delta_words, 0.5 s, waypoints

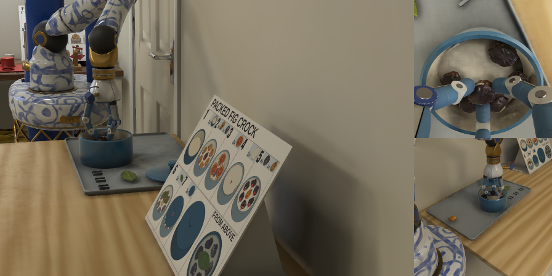R -267 458 1787, -1 100 0, -69 0 72, 24, tips 0 -19 147, 18 11 146, -18 10 147. Base. Camera 1341, 0 25 97, 100 -1 0

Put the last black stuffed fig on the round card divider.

R left 1 down 23 tipaway 0 close 15t500502499i498499499m503498499 B500500500
